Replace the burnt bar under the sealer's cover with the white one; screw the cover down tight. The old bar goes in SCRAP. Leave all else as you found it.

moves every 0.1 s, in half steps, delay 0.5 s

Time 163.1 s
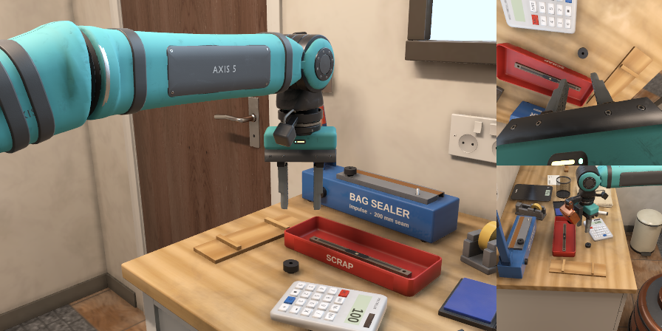C517 R513580441500600500400500504042

hold
hold
hold
R494514500500504500500
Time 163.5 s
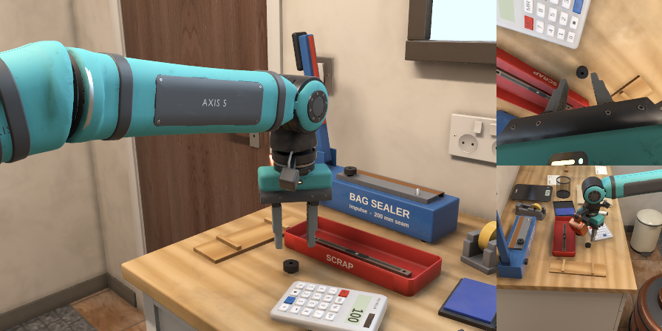C517 R511593438500600500400500493042

R490528501
R490542503500504500500
R492542502
R496530500
R498516498
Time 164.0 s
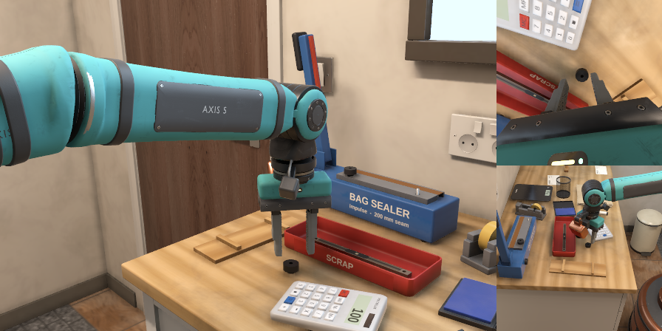C517 R511594438500600500400500493042

hold
hold
hold
R498496498500500500460
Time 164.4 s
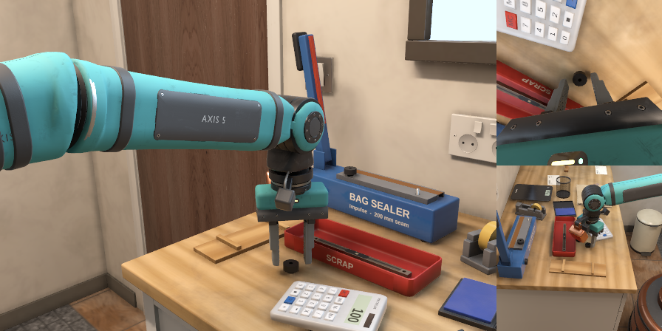C517 R510601438500600500400500495042

R498496498500500500460
R498496498500500500466
hold
hold
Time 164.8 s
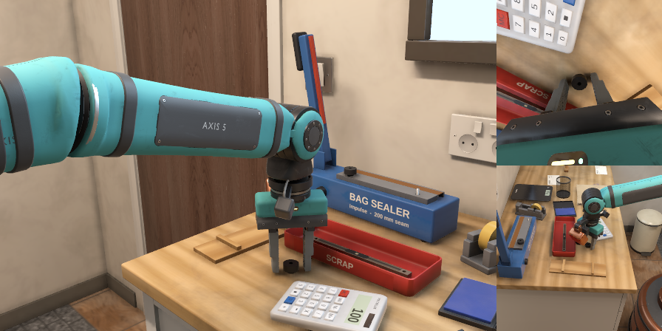C517 R510602438500600500400500495042

hold
R500478498
R500454498
R500424498
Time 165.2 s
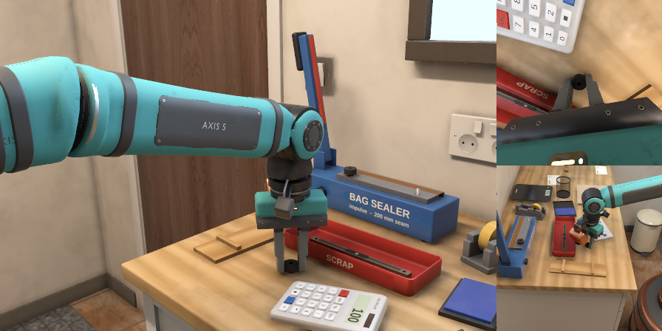C517 R510602438500600500400500495024

R500400498
R508380502500490500500
R523372511500476500500
R554388527500448500500
R584414544500420500500
R610446557500396500500
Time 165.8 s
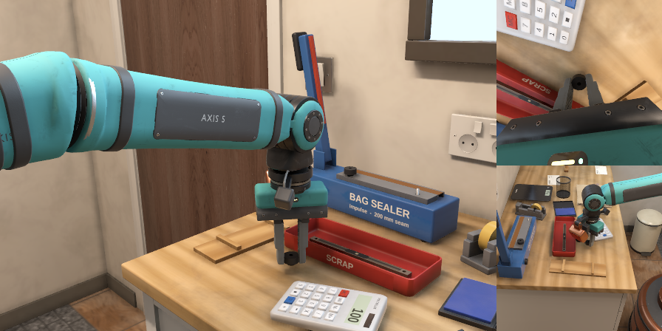C517 R510595438500600500400500495024

R623470564500384500500
R628486566499378497500
R631494567499376497500
R630498566500376497500
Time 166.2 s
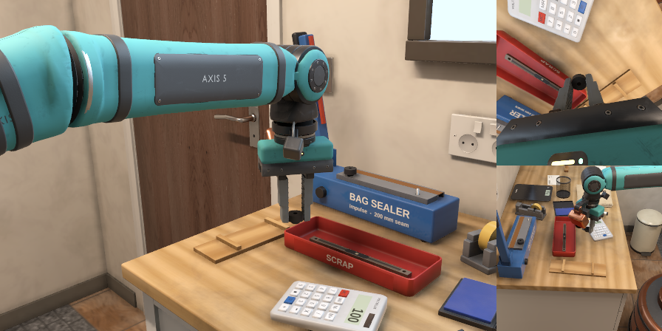C517 R514576441500600500402500479024

R631498567500376500500
R631500565500376500500
R629500564500378500500
R619504560500386498500
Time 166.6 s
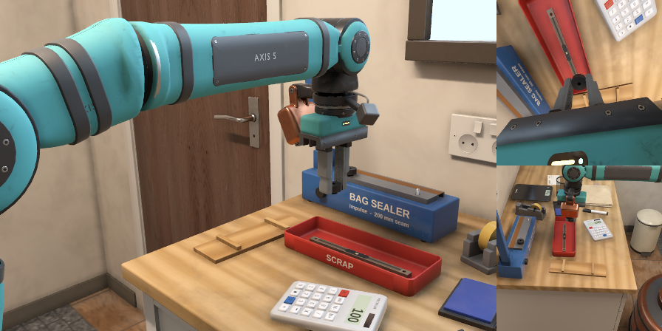C517 R536571452500600500440500420024

R604512553500400498500
R572526536500428498500
R542534520500458500500
R516528508
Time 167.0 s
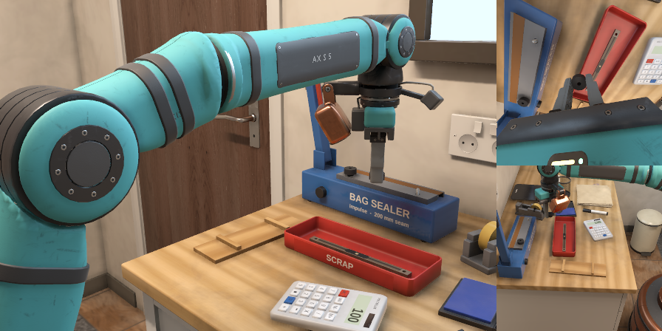C517 R554571462500600500495500400024

hold
hold
hold
R499498497
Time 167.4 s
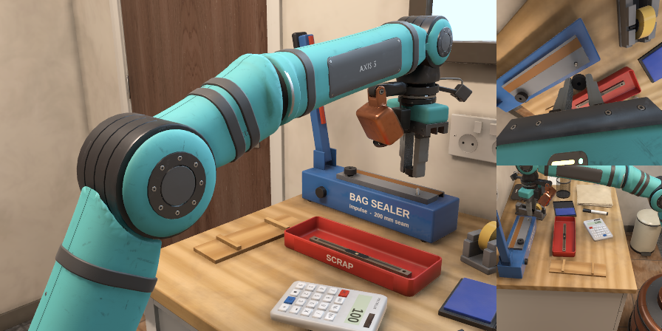C517 R570574470500600500545500410024

hold
R499498497
hold
R499502497501498498500
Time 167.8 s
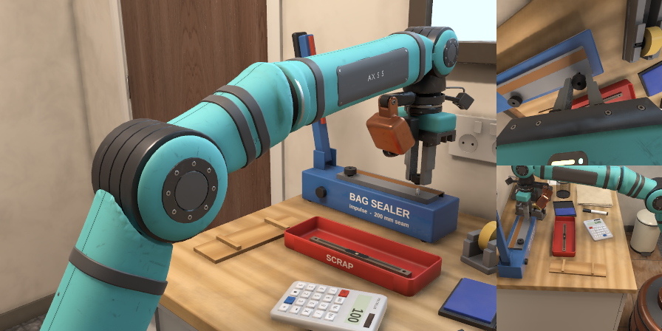C517 R571577471500600500549500413024

R498504499
R498508499
R498508499
R499510497
R499510497
R499510497
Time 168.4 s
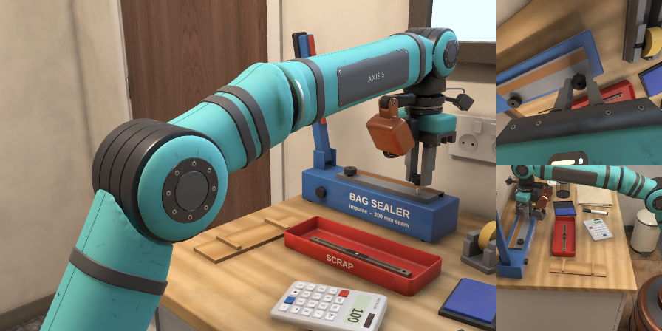C517 R571578471500600500550500413024

R499510497
R499510497
hold
R499496497
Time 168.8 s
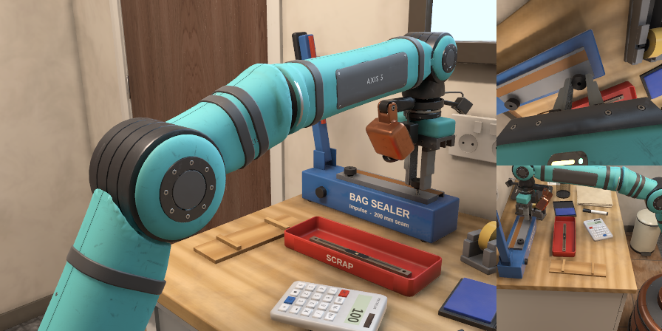C517 R571580471501600500550500413024

hold
hold
hold
hold
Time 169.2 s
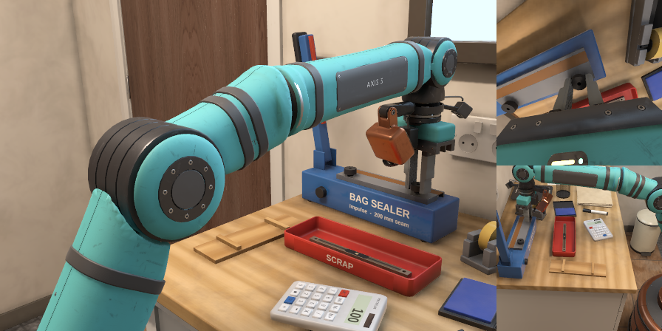C517 R571581471500600500550500413024

hold
R499498497502548501500
R499498497502594501500
R499498497502632501500
R499498497502646501500
R500498498502650500500
R500498498502652500500
R499498498502652499500
R501498497502652499500
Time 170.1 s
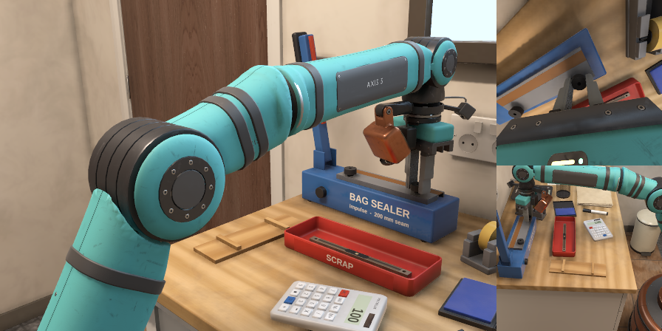C517 R571581471500600500523500403024

R502498499502654499500
R501498498501654498500
R501498498501654498500
R501498498502652499500
